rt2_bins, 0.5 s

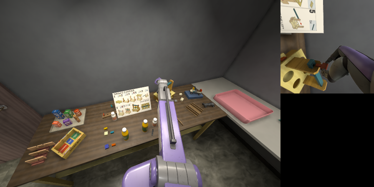R 737 -316 281, 27 -66 -70, 93 36 2, 3, tips 16 31 121, 15 64 122, 7 32 70, -8 29 64, -17 31 56. Base. Camera 35 144 897, 70 -23 -67, -31 -95 0

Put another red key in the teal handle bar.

0 129 127 144 128 128 128 255 128 128 128 128 128 128 128 128 128 128 128 128 128 128 128 128 128 128
